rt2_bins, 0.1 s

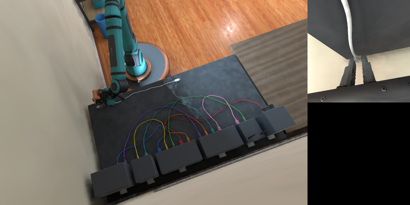R 566 -137 39, 28 -71 -64, 93 36 0, 15. Camera 1003 342 1133, -38 -11 -92, -3 99 -11

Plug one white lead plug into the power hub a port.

0 130 145 133 128 128 137 254
